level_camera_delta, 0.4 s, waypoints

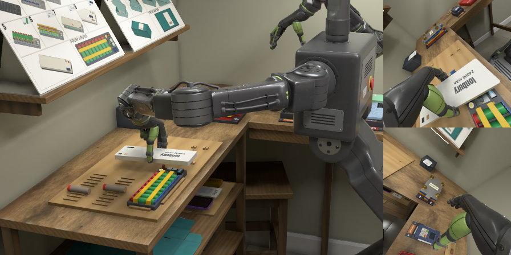R 330 454 2021, 0 100 0, -90 0 43, 96, tips 15 -12 123, 21 106 124, 4 106 125, -13 107 122, -28 104 102. L -125 660 1579, 0 100 -1, -31 -1 -95, 77, tips 15 1 124, 23 -91 125, 6 -92 125, -10 -42 56, -22 -42 51. Base. Camera 721, -1 35 94, 100 3 0

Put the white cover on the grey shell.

R500500500 L505500431500589500485t500487501i499507500m500505500r500500500l500500500
